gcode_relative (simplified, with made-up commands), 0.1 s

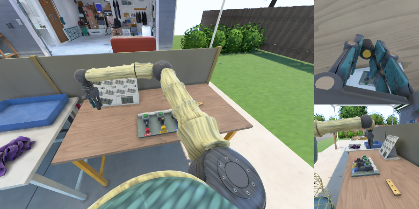R 860 -103 141, 2 0 -100, 87 50 1, 24. Base. Head -41 41. Camera 115 -55 661, 57 -49 -65, -65 -76 0

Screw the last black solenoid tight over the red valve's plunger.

G91 G1 X-19.5 Y-12.4 Z-0.3 A-0.1 B0.1 C5.3 S18.0
